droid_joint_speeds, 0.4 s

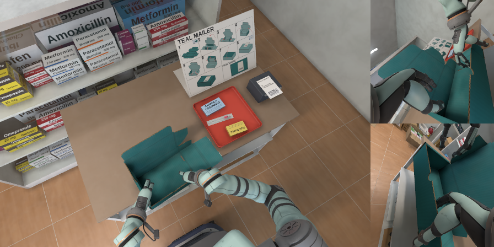R joints 28 27 -30 130 63 -120 46, 409 -113 768, 2 -23 -97, 72 68 -15, 76, tips 12 -5 105, 17 82 107, 3 85 105. L joints 16 13 -20 137 42 -87 23, 436 63 839, 35 -20 -91, -71 58 -40, 32, tips 13 -17 105, 18 -62 106, 3 -62 105. Torso joints 171. Base. Camera 258 2 1719, 38 -20 -91, -46 -89 0

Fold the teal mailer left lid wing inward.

[-0.32, 0.28, 0.17, 0.29, 0.05, 0.44, -0.49, 0.19, -0.001, -0.019, -0.003, 0.001, 0.002, -0.001, 0.000, -0.004, 0.000, 0.58, -0.02, -0.23, -0.24, 0.43, -1.16, 0.74, 0.46, -0.001, 0.015, 0.000, -0.002, -0.014, 0.000, 0.000, -0.012, 0.001, -0.001, 0.000, 0.000, 0.000]
